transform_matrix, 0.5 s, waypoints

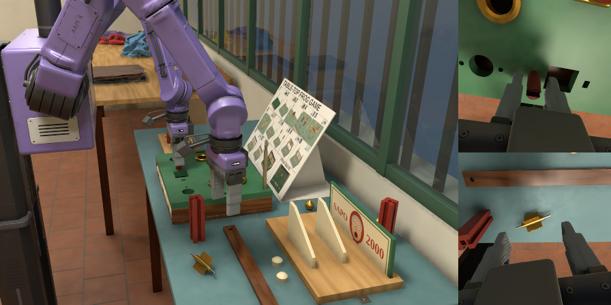R 399 -370 172, 0 0 -100, 20 -98 0, 69. L 354 45 100, 0 0 -100, 3 -100 0, 31. Base. Camera 193 -1231 653, 22 90 -38, 97 -24 0
right matrix: 0.979 0.202 -0.003 0.399 0.202 -0.979 0.000 -0.370 -0.003 -0.001 -1.000 0.172; gripper: 0.069
left matrix: 1.000 0.029 -0.004 0.354 0.029 -1.000 0.000 0.045 -0.004 0.000 -1.000 0.100; gripper: 0.031
base: 0.000 0.000 0.000

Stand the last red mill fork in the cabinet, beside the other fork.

left matrix: 1.000 0.030 -0.004 0.356 0.030 -1.000 -0.001 0.107 -0.004 0.001 -1.000 0.155; gripper: 0.034
